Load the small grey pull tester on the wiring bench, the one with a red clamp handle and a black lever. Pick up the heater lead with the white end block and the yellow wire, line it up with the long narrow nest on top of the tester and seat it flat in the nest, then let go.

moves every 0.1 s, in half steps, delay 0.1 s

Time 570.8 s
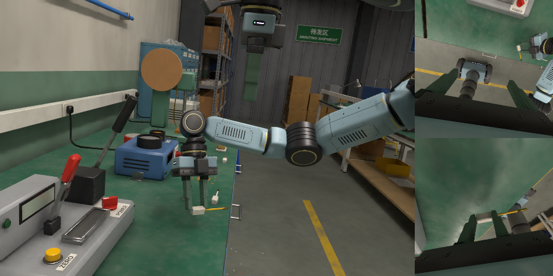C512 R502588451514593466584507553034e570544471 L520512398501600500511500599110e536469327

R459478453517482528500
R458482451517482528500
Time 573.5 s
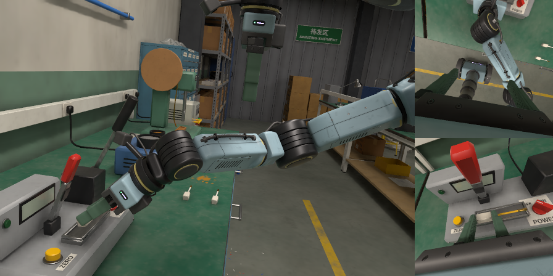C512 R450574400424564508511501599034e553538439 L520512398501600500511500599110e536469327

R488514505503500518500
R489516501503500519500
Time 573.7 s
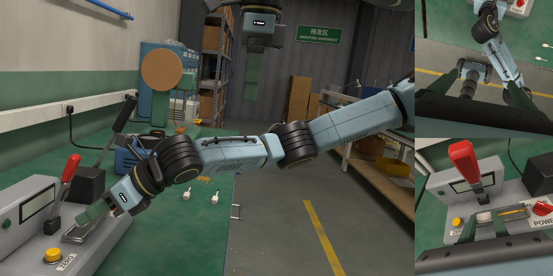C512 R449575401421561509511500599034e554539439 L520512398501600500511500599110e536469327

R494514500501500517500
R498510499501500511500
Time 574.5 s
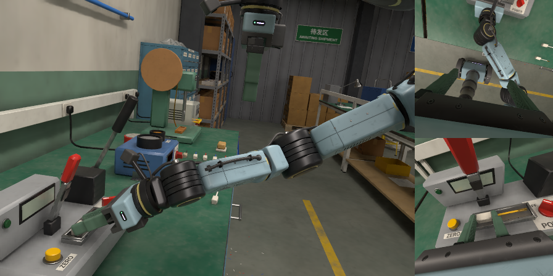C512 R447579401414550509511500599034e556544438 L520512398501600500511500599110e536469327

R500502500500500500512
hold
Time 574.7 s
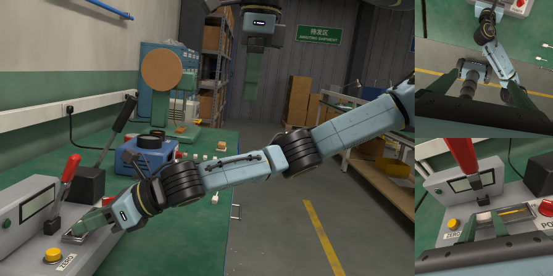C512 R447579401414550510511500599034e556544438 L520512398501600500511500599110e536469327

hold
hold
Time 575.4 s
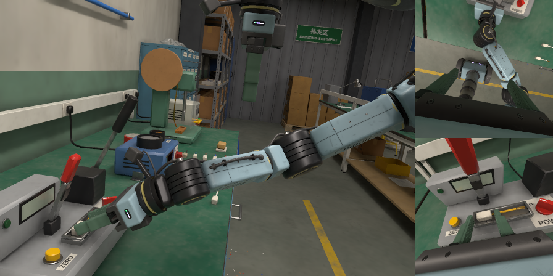C512 R450577401414550509511500599046e557544441 L520512398501600500511500599110e536469327

R577480515501500498500
R580486518
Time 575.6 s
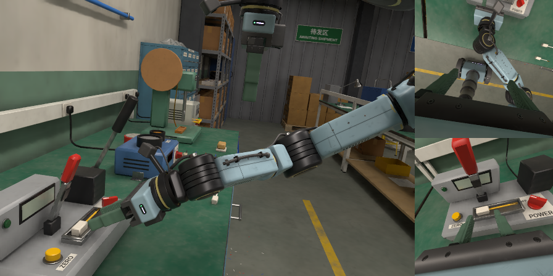C512 R457574401414550510511500599046e560546447 L520512398501600500511500599110e536469327

R571488520
R554492515
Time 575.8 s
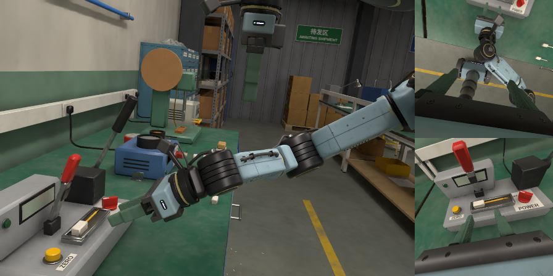C512 R466573403414550510511500599046e563548454 L520512398501600500511500599110e536469327

R529496508
hold
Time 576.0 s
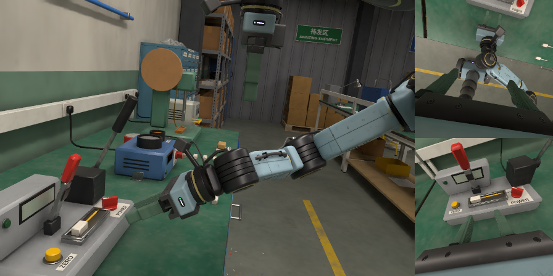C512 R472572405414550510511500599046e567550458 L520512398501600500511500599110e536469327

hold
hold
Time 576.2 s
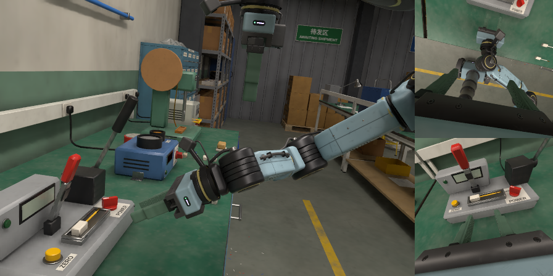C512 R473572405414550510511500599046e567550459 L520512398501600500511500599110e536469327

hold
hold
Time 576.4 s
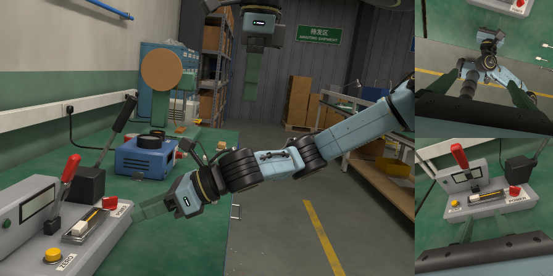C512 R473572405414550510511500599046e567550459 L520512398501600500511500599110e536469327

R500500500
hold
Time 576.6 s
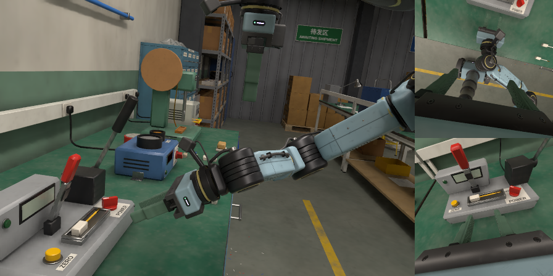C512 R473572405414550510511500599046e567550459 L520512398501600500511500599110e536469327

hold
hold
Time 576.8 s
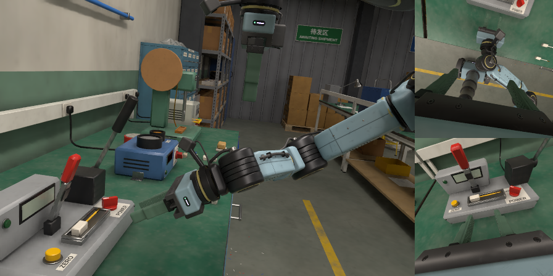C512 R473572405414550510511500599046e567550459 L520512398501600500511500599110e536469327

done
